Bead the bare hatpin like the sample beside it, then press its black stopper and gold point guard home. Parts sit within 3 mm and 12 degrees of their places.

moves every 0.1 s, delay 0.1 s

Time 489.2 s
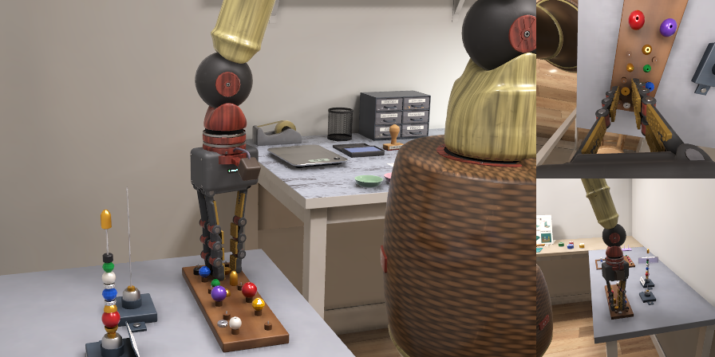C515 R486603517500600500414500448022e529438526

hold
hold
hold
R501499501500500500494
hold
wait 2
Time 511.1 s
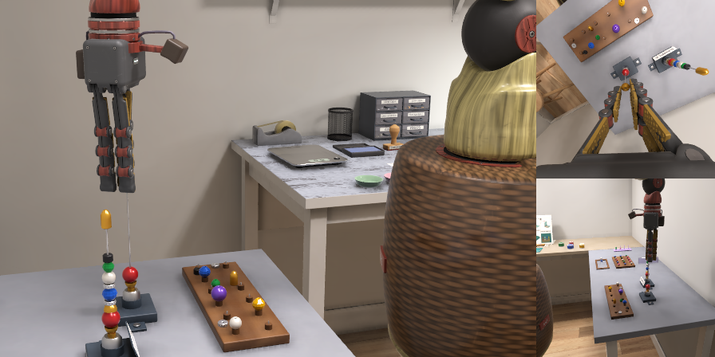C515 R454561488500600500483500401016e534430518

R501509501
R501522501
R501535501
R501539501
R502539502
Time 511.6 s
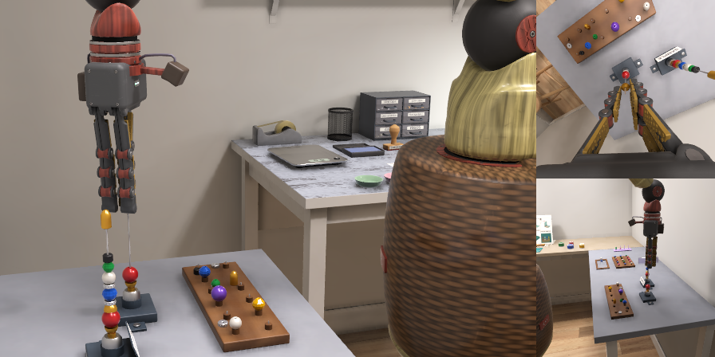C515 R454568488500600500483500401016e530434516

R502535502
R502526502
R502517501499500500513
R500506500
R501501501
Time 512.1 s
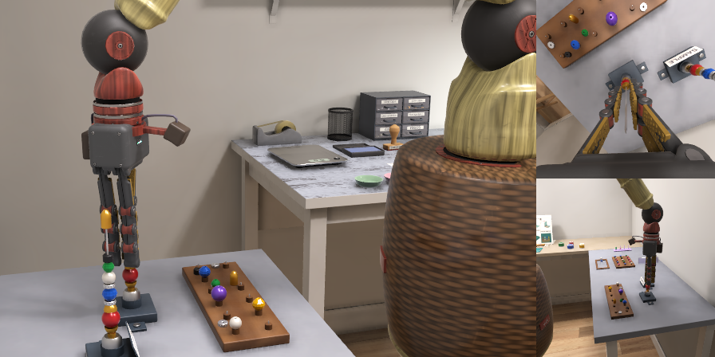C515 R454588488500600500483500401014e522442514

hold
hold
hold
hold
hold
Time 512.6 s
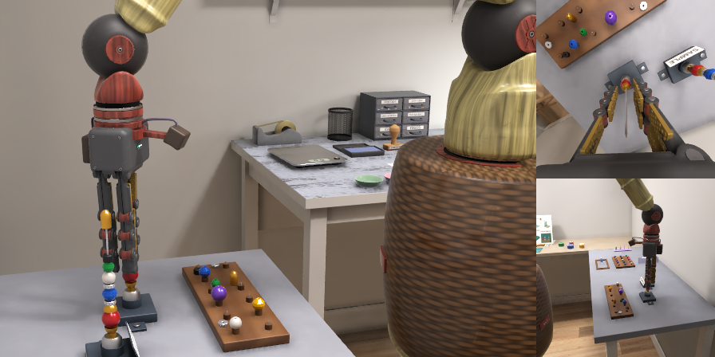C515 R454589488500600500483500401029e522443514

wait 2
R510496499
R521493497500501501500
R534492493500507501500
R543493489500515500492
R542499484500527500500
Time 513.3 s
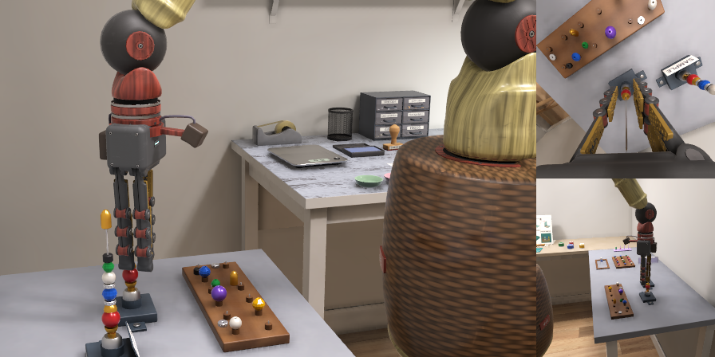C515 R462587486499600500479500402029e527439513

R537504481500537499500
R532507481500541499500
R528506483500539500500
R525506486499533500500
R521506489499526500500
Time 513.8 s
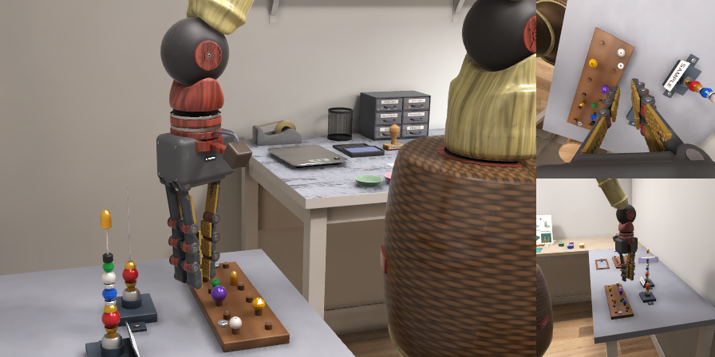C515 R480589477500600501430500429021e536436507

R514507493499518499500
R508508496500510499500
R504505499500504500500
hold
hold
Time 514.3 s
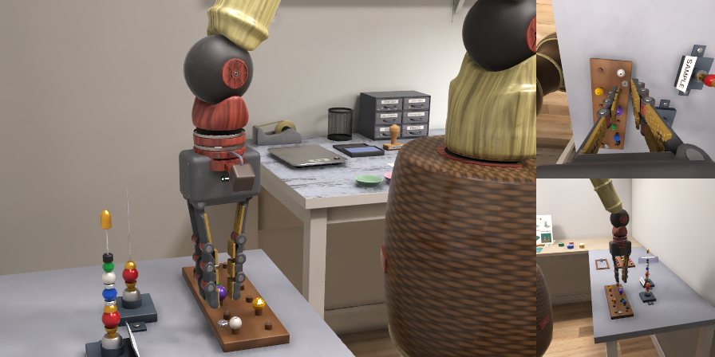C515 R488594472500600501409500458021e537437504

hold
R502505501
R503511501
R503515501
R501514501
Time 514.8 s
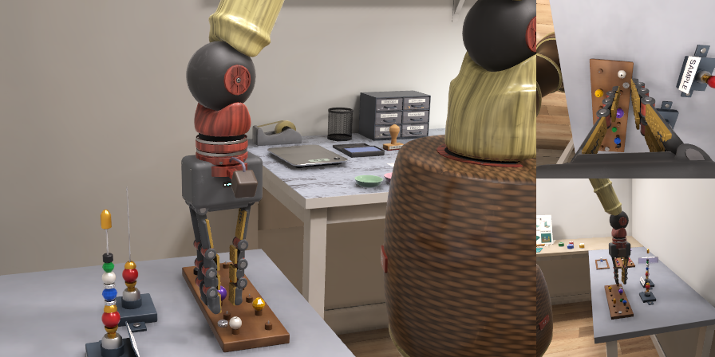C515 R488597473500600500409500459021e536439503

R501512501
R501509501
R501504501
R501502501
R501500501499500500490
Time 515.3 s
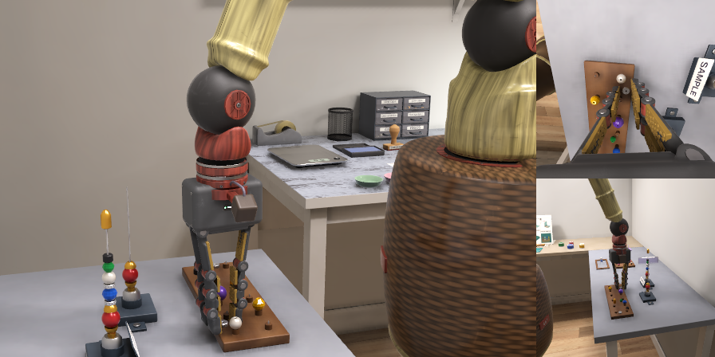C515 R488603473500600500409500459021e533443501

R501500501500500500490
R501500501500500500490
hold
R501500501500500500490
hold
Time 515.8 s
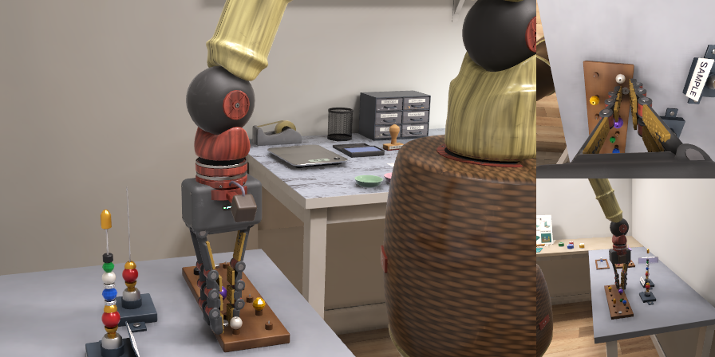C515 R488603472500600500409500459012e532443501

hold
hold
hold
hold
R502488501
R501475502
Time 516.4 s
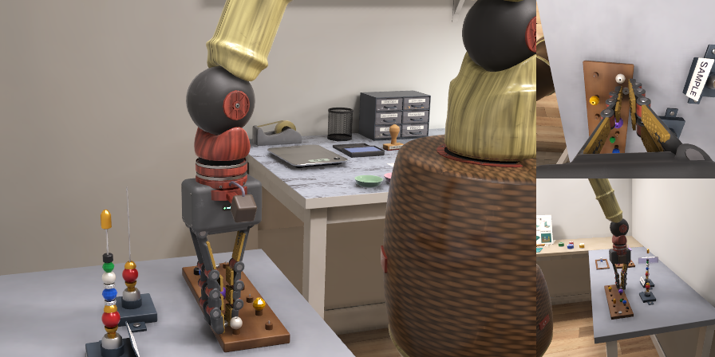C515 R488603473500600500409500459011e532443501

R495459504500494500500
R488449507500488500500
R479445510500481500500
R474446513500475499500
R471447513500472499500
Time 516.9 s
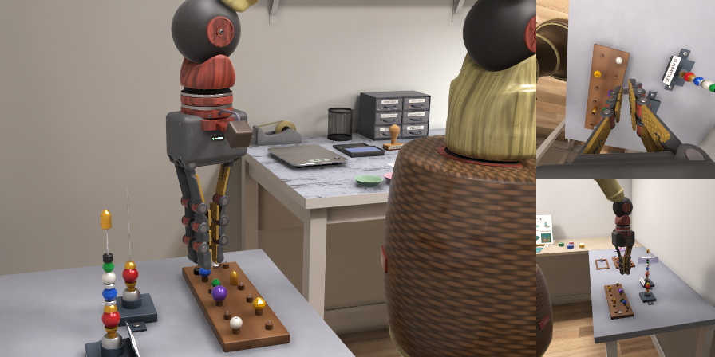C515 R482580476500600499420499440011e541431509

R469448514501472500500
R467453516501471500500
R464460517500470500500
R464475518500472500500
R467489517500477501500
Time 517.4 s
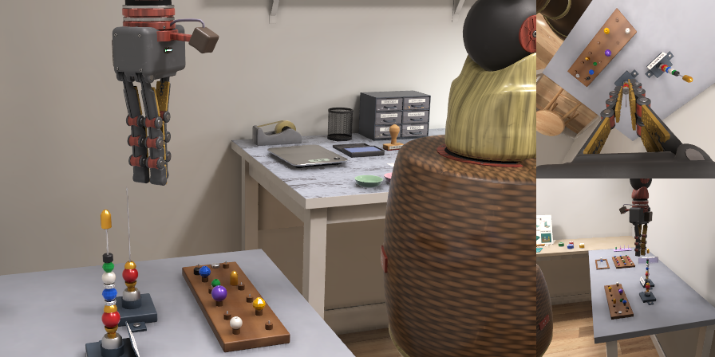C515 R463556484500600499463499407011e543425518

R475499512501484501500
R485502508501490501500
R494501504
hold
hold
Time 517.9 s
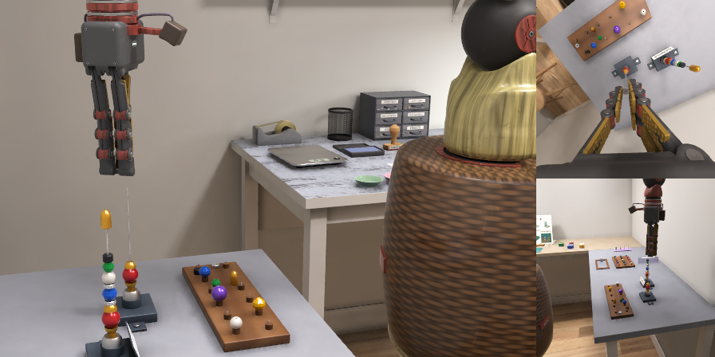C515 R453556488500600500483500401011e536428519

hold
R504503501
R506508501
R505509501
R503506501
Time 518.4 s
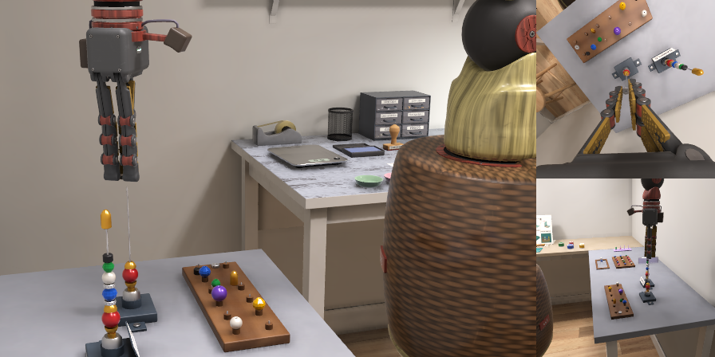C515 R455558488500600500483500401011e536428519

R502505501
R501505501
hold
R501500501
hold
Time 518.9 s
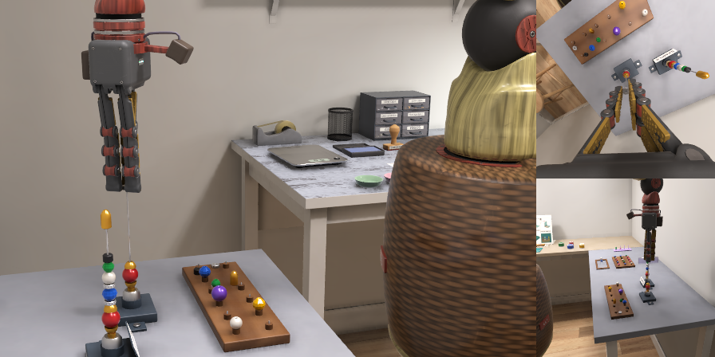C515 R455561488500600500483500401011e535429518

R501498502
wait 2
R501509502
R501521501
R501533501
R501538501
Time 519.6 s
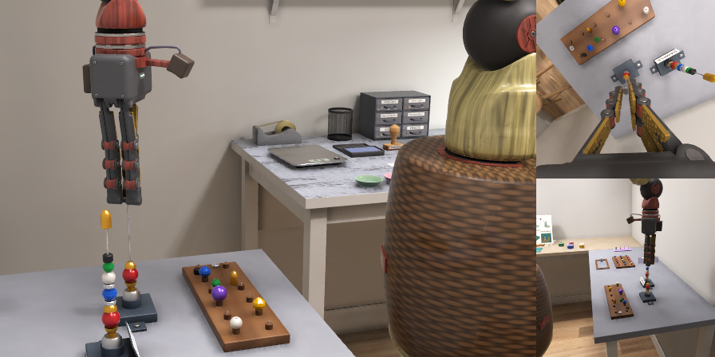C515 R455566488500600500483500401011e533431517

R501538502
R501533502
R501525502
R501516502500500500514
R501507502
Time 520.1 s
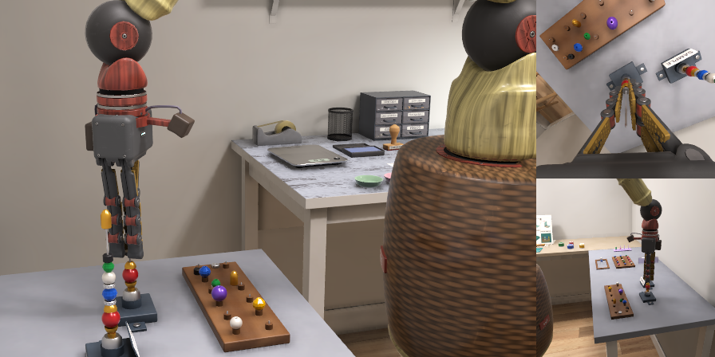C515 R455585488500600500483500401011e525440514

hold
hold
hold
hold
hold
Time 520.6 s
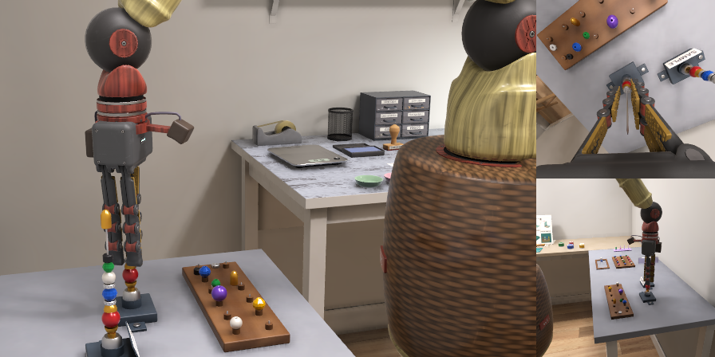C515 R455587488500600500483500401024e523441514

R502498500
hold
hold
hold
R512497499
R526495498499501500500
